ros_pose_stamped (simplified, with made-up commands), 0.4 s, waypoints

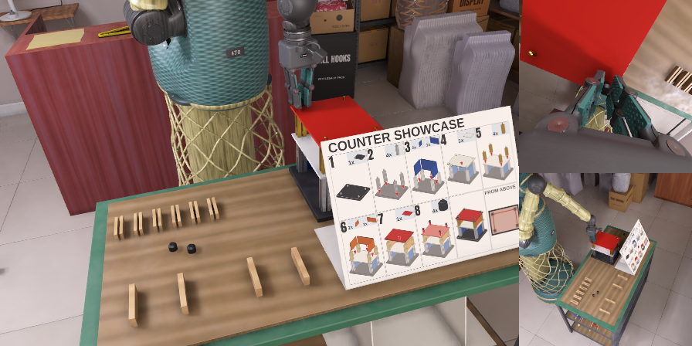R 565 35 1024, 1 1 -100, -1 -100 -1, 16. Camera 1474 -425 1491, -78 29 -56, 39 92 -8
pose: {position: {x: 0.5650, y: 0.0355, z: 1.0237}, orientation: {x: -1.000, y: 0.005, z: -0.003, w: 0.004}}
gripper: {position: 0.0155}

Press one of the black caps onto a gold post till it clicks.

pose: {position: {x: 0.5650, y: 0.0355, z: 1.0057}, orientation: {x: -1.000, y: 0.004, z: -0.001, w: 0.001}}
gripper: {position: 0.0080}
